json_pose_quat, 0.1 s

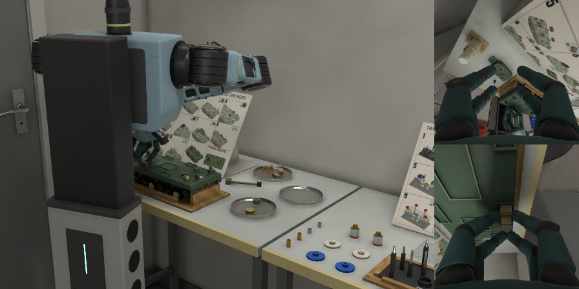R 268 75 881, 10 29 -95, -94 35 1, 11, tips 18 -14 131, 19 13 130, -19 7 129, -19 -7 129. L 564 220 981, -22 -10 -97, 38 -93 0, 30, tips 19 23 131, 19 -23 131, -19 -23 131, -19 23 131. Base. Camera -1170 -738 1449, 89 34 -30, 36 -93 0
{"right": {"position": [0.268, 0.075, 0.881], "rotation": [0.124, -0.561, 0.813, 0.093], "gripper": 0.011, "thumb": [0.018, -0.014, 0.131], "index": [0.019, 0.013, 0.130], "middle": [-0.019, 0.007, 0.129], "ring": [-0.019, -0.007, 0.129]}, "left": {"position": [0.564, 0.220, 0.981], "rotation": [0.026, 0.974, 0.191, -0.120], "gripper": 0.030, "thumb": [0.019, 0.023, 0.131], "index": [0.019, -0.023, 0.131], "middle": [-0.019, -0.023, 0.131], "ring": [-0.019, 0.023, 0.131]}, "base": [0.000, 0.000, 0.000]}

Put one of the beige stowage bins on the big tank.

{"right": {"position": [0.267, 0.075, 0.878], "gripper": 0.000, "thumb": [0.018, -0.008, 0.129], "index": [0.019, 0.004, 0.127], "middle": [-0.019, 0.004, 0.127], "ring": [-0.019, -0.004, 0.128]}, "left": {"gripper": 0.029, "thumb": [0.019, 0.022, 0.131], "index": [0.019, -0.023, 0.132]}}
